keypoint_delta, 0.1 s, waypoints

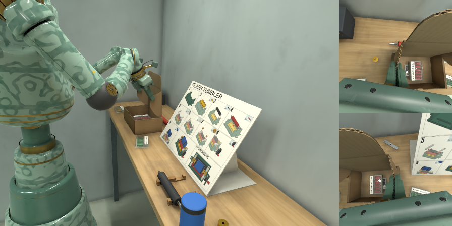R -69 264 955, 43 86 27, 54 -1 -84, 2. L -153 273 1151, 49 87 11, 22 0 -98, 2. Base. Camera 442, 2 33 94, 100 -5 0

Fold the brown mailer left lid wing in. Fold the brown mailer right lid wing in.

R472512513529488494525488482 L490513472516489523504490529 B500500500
